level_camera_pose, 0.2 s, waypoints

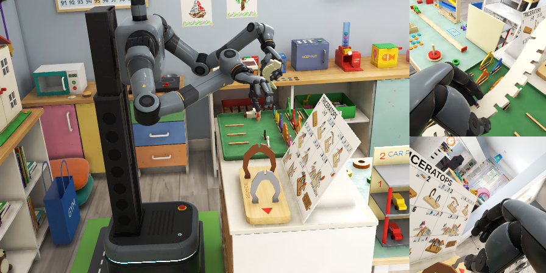R 167 549 1484, 14 87 -47, 58 -46 -67, 31, tips 17 23 123, 26 71 125, 6 71 125, -13 41 66. L 245 582 1962, -47 73 -50, -86 -24 46, 29, tips 17 -23 123, 26 -69 125, 6 -69 124, -14 -43 56. Base. Camera 814, -2 40 92, 100 6 0
R542637621514587453558454433031t500500500i500500500m500500500r500500500 L561646740453573450414476546029t500500500i500500500m500500500r500500500 B500500500

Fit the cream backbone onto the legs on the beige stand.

R543635635523582448565447446031r500500499 L569639743446563445418475551015t503471490i499517495m500514495
